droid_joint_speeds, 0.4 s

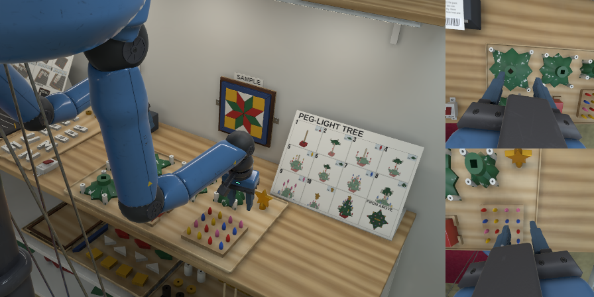R joints 22 0 99 4 -87 -22, 454 -348 138, 21 0 -98, 0 -100 0, 42. L joints -12 25 74 2 -78 -5, 652 86 203, 34 -11 -93, -30 -96 0, 62. Torso joints 845. Base. Camera -604 -678 989, 80 30 -52, 37 -93 4

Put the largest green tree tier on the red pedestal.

[0.01, -0.01, 0.01, 0.00, 0.00, 0.00, 0.74, 0.26, -0.23, -0.26, 0.53, 0.92, -0.88, 0.34, 0.000, 0.000, 0.000, 0.000]
